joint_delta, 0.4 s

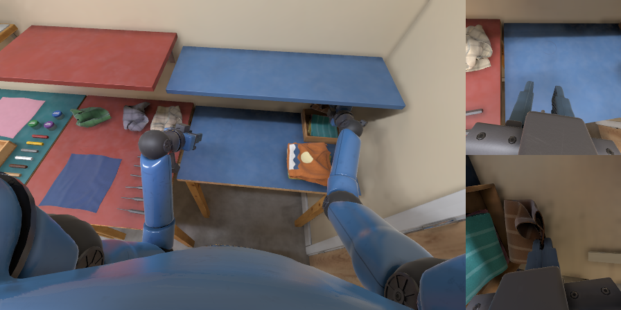R joints 17 30 62 34 -27 -127, 799 -373 942, 94 -2 -34, 34 0 94, 4. L joints 3 -2 137 13 -92 -13, 504 191 1015, 68 -18 -71, -26 -97 0, 31. Torso joints 674. Base. Camera 98 7 1585, 51 6 -86, 11 -99 0

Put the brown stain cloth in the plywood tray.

R500513471495497503496 B500500500
